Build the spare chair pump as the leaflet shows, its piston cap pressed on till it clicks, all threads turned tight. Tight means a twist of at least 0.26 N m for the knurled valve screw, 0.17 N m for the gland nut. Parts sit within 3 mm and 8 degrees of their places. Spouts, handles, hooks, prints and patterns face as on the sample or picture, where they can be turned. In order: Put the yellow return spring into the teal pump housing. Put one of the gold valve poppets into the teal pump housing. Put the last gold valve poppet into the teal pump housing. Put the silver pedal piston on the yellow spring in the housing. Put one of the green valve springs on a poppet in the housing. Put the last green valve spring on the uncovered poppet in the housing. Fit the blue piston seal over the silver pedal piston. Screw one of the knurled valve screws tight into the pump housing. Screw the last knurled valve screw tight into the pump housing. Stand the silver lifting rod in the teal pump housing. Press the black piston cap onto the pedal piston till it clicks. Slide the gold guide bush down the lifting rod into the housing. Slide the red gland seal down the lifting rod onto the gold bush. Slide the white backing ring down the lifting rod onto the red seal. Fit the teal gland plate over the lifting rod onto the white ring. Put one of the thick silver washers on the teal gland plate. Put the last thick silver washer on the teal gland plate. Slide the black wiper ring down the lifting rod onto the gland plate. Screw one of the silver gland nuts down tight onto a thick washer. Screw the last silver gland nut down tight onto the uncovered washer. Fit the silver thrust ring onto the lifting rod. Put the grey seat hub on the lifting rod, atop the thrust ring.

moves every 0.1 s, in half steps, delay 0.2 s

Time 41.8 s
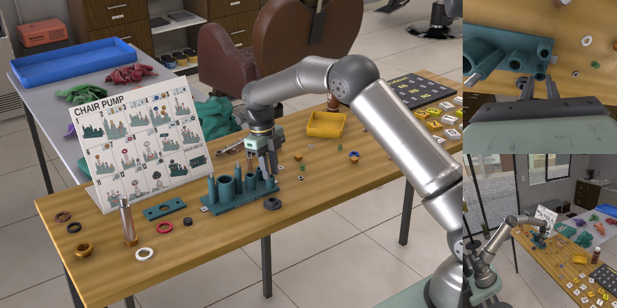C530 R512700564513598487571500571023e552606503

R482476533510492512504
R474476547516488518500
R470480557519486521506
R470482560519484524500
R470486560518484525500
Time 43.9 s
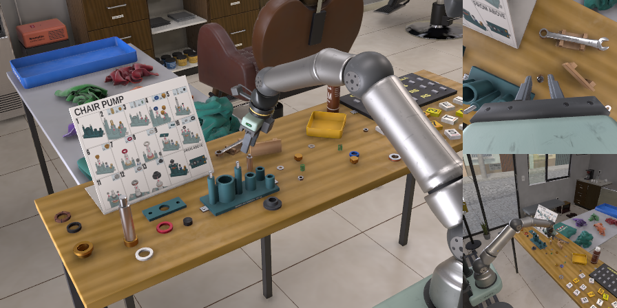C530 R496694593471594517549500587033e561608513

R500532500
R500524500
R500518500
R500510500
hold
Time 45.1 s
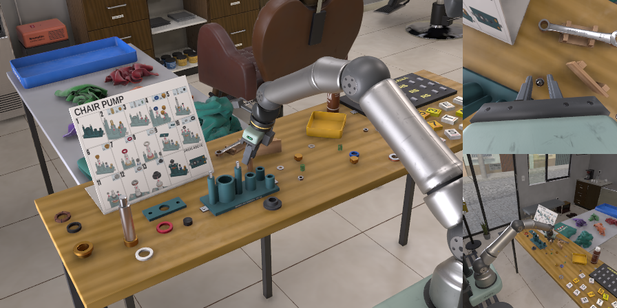C530 R496704593470594517549500587021e560611515

hold
R500492500
R500480497
R500462489500496500500
R501450479500490500500
R500448462500480500500e514462474
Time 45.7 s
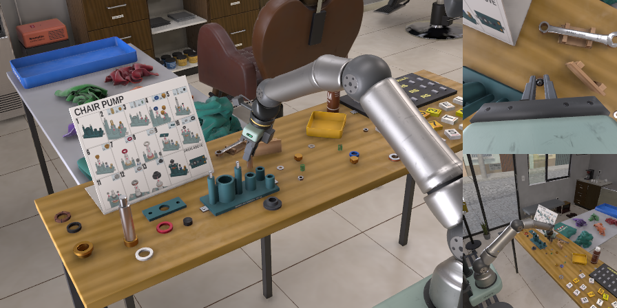C530 R496701593470594517549500587016e560610514

R500452445500470500500
R500460436500466500500
R501470435499466499500
R500476436499468499500
R500480439500468500500
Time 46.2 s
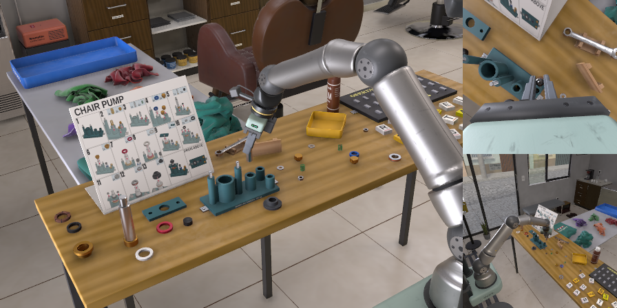C530 R496688579467594510527500596016e565600507

R502486446500472500500
R502494458499478499500
R499504472497486500500
R500508486499492501500
R500508494
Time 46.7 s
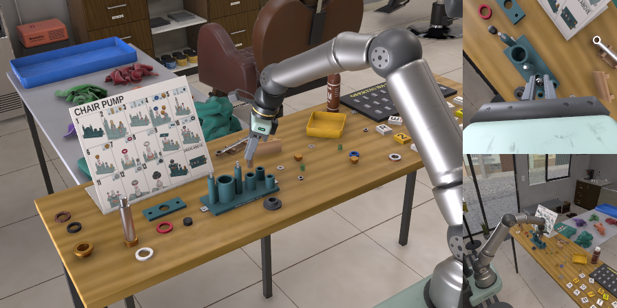C530 R496684565466594501502500600016e570593502

hold
hold
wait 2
R500508500
R500516500
R500522500
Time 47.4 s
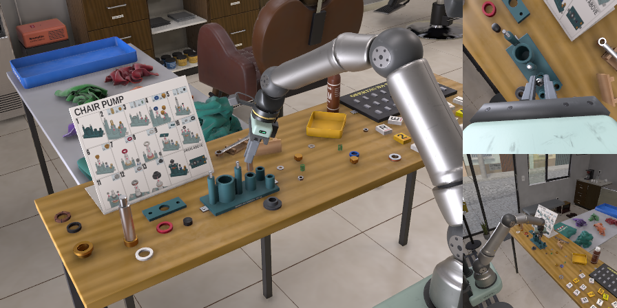C530 R496686564466594500499500600016e571593502

R500522500
R500522500
R500522500501500499500
R500518500
R500514500
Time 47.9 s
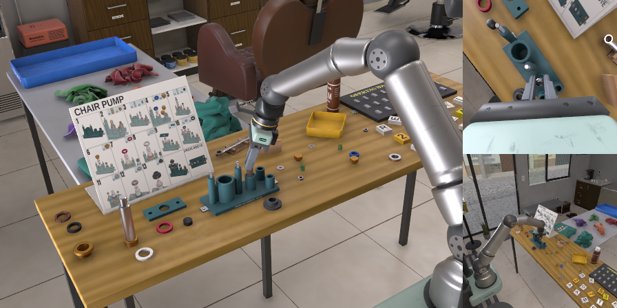C530 R496692564466594500499500600016e570595504

R500508500
hold
hold
R500502500500500500510
hold
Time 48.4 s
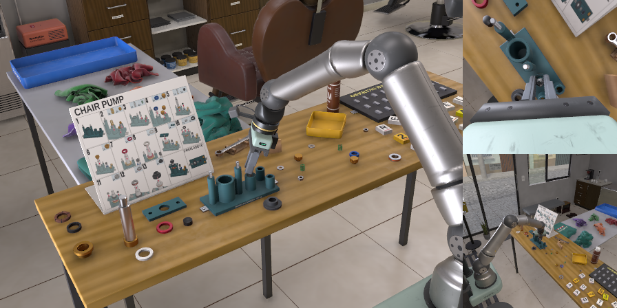C530 R496694564466594500499500600016e569596505

hold
hold
R500494500
R500484500
R507470504
R522460512500500494500
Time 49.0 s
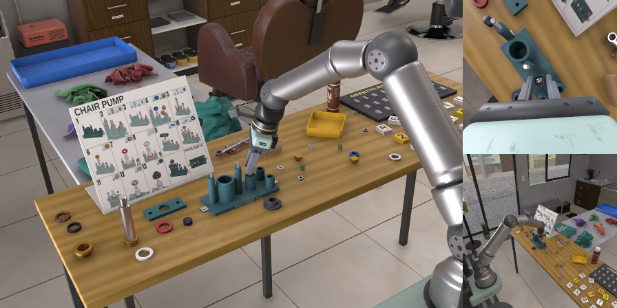C530 R496694564466594500499500600026e569596505

R546468527500500489500
R572490546500500483500
R589508557499500477503
R593518559501500476500
R590524556501500476500
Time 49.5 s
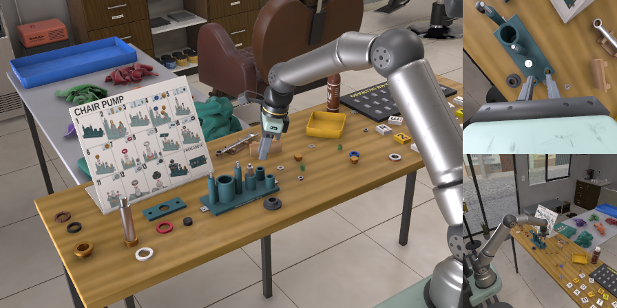C530 R509687572476597500500500600026e572594504

R589528557501500476500
R579536550501500479500
R562544540501500484500
R540544524501502490500
R519534512500502494500
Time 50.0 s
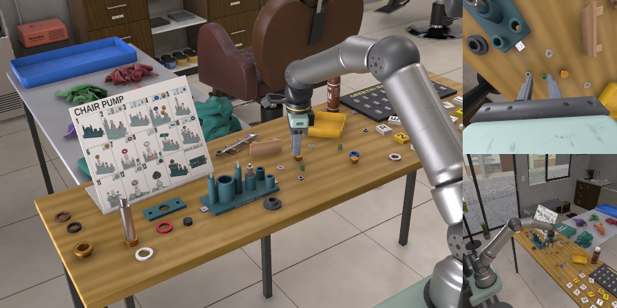C530 R532695586496600500499500600029e573600511

R506520503
R501510501
hold
hold
hold
